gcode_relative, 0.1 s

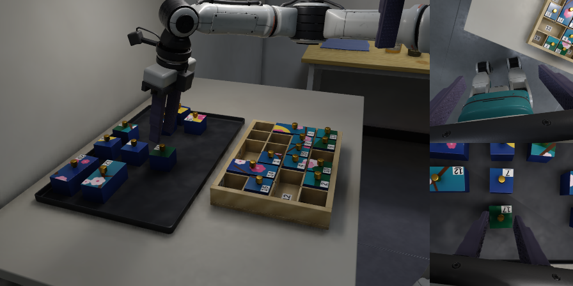R 591 -444 95, 18 -13 -97, -60 -80 0, 44. L 301 -53 362, 0 0 -100, 0 -100 0, 128. Base. Camera 614 337 484, -16 -86 -48, -98 18 -1

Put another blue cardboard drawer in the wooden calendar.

T1 G91 G1 X0.0 Y0.0 Z-3.5 A0.1 B0.1 C0.0 S31.6
